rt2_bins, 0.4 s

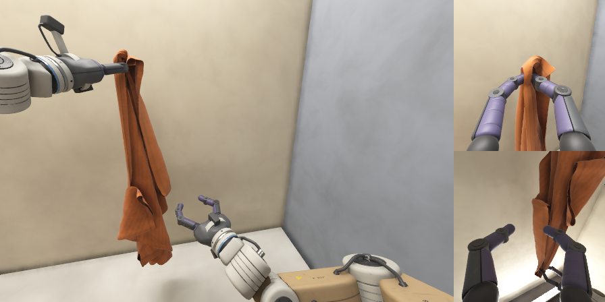R 544 -29 1331, 92 39 8, -39 92 -1, 48, tips 0 -33 146, 0 32 147. L 638 120 1700, 86 -46 21, -47 -88 0, 0, tips 0 7 147, 0 -10 148. Base. Head -14 18. Camera 107 -23 1636, 92 -23 -32, -25 -97 0

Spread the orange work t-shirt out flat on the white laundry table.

0 144 160 122 136 112 97 154 128 128 128 128 128 128 128 129 128 128 128 128 255 128 128 128 128 128 128 128 128 128 128 128
